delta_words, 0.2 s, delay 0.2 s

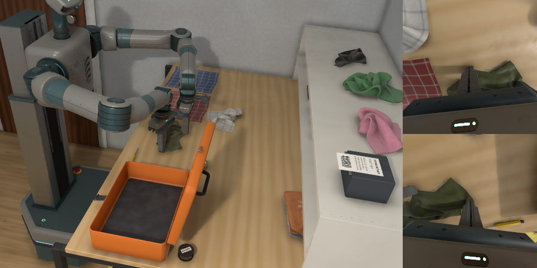R -107 1049 1386, 0 100 0, -51 0 -86, 1. L -6 1052 1525, 0 100 0, -18 0 -98, 2. Base. Camera 1068, 4 57 82, 100 -6 0

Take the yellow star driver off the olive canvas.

R right 12 up 31 tipaway 0 close 1 L right 6 up 21 away 4 tipaway 0 close 1 B500500500
